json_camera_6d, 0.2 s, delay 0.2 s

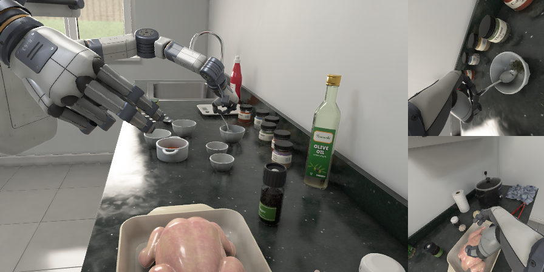R -82 -32 375, 62 50 61, 52 32 -79, 59, tips 14 10 124, 24 83 126, 7 83 125, -10 40 66, -21 39 59. L 61 -83 1126, -31 60 74, -90 7 -44, 0, tips 18 -39 106, 19 -55 108, 7 -45 63, -10 -42 56, -22 -42 51. Camera 388, 3 -94 -35
{"right": {"position": [-0.082, -0.032, 0.375], "rotation": [0.590, -0.805, 0.067, 0.523, 0.318, -0.791], "gripper": 0.059, "thumb": [0.014, 0.010, 0.124], "index": [0.024, 0.083, 0.126], "middle": [0.007, 0.083, 0.125], "ring": [-0.010, 0.040, 0.066], "little": [-0.021, 0.039, 0.059]}, "left": {"position": [0.061, -0.083, 1.126], "rotation": [0.313, 0.799, -0.513, -0.896, 0.070, -0.438], "gripper": 0.000, "thumb": [0.018, -0.039, 0.106], "index": [0.019, -0.055, 0.108], "middle": [0.007, -0.045, 0.063], "ring": [-0.010, -0.042, 0.056], "little": [-0.022, -0.042, 0.051]}}

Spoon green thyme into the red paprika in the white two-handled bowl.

{"right": {"position": [-0.081, -0.031, 0.374], "rotation": [0.590, -0.805, 0.066, 0.523, 0.318, -0.791], "gripper": 0.058, "thumb": [0.015, 0.010, 0.124], "index": [0.024, 0.083, 0.126], "middle": [0.007, 0.084, 0.125], "ring": [-0.010, 0.041, 0.066], "little": [-0.021, 0.039, 0.059]}, "left": {"position": [0.064, -0.063, 1.126], "rotation": [0.360, 0.672, -0.648, -0.902, 0.072, -0.427], "gripper": 0.000, "thumb": [0.018, -0.044, 0.103], "index": [0.020, -0.051, 0.105], "middle": [0.007, -0.045, 0.063], "ring": [-0.010, -0.043, 0.055], "little": [-0.022, -0.042, 0.052]}}
